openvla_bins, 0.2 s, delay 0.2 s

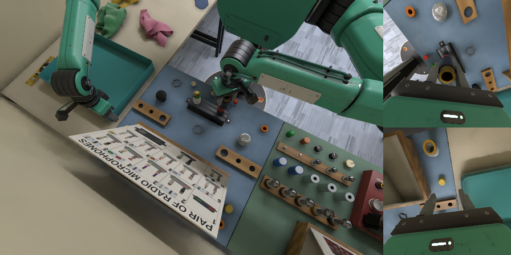R -321 -50 663, 3 33 94, -84 -50 20, 58. L 125 -103 630, 4 34 94, -94 34 -8, 38. Base. Camera 745, -4 -33 -94

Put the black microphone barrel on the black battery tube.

128 128 128 128 128 128 134 127 128 133 128 128 128 65 128 128 128
